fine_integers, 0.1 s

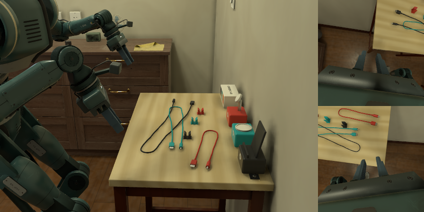R 393 -315 132, 49 11 -87, 21 -98 0, 30. L 395 316 136, 49 -11 -86, -21 -98 1, 30. Base. Camera 481 -1091 496, 2 93 -38, 100 -3 -2
39271,-31498,13202,-29639,-3142,-7906,2971,39457,31559,13638,29556,-3050,8033,2961,0,0,0

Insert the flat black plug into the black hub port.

39261,-31509,13203,-29639,-3142,-7907,2971,39442,31557,13652,29558,-3051,8034,2961,5957,-59,-219
